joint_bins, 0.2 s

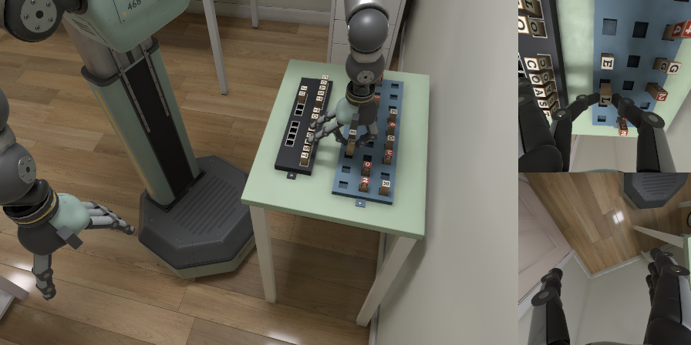R joints -7 126 -6 120 -59 23 37, 392 -467 232, 0 0 -100, 0 100 0, 126, tips 0 -75 145, 23 74 147, 0 74 147, -23 74 147. L joints 92 21 -112 81 -69 5 -8, 579 124 57, 0 0 -100, 93 36 0, 14, tips 0 18 145, 23 -101 131, 0 -13 146, -23 -99 133. Torso joints 762. Base. Camera 811 -484 803, -40 44 -81, 80 59 -7

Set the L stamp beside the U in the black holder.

128 128 128 128 128 128 128 255 128 128 128 128 128 128 128 128 128 128 128 128 141 134 127 143 124 134 136 1 128 127 127 128 129 129 128 129 127 128 132 132 127 128 128 128
